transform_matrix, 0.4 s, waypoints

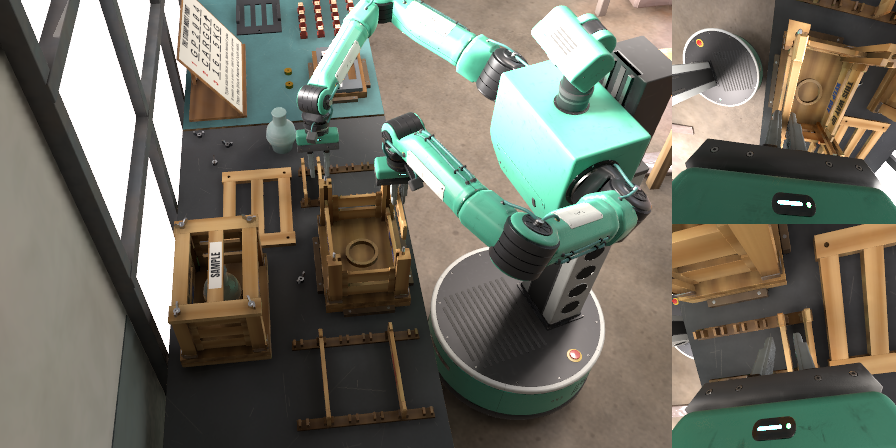R 576 -294 90, 9 33 -94, 96 -27 -1, 28. L 483 2 255, 0 0 -100, 96 -26 0, 8. Base. Camera 980 956 1472, -21 -60 -77, -93 36 -2
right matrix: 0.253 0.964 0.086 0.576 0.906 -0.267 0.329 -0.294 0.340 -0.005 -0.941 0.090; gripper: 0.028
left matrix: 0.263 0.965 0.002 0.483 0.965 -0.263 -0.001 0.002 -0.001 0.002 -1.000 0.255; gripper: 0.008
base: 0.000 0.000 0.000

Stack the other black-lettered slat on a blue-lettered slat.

right matrix: 0.253 0.964 0.086 0.575 0.906 -0.267 0.329 -0.291 0.340 -0.006 -0.941 0.090
left matrix: 0.263 0.965 0.002 0.484 0.965 -0.263 -0.002 0.004 -0.002 0.002 -1.000 0.176; gripper: 0.000
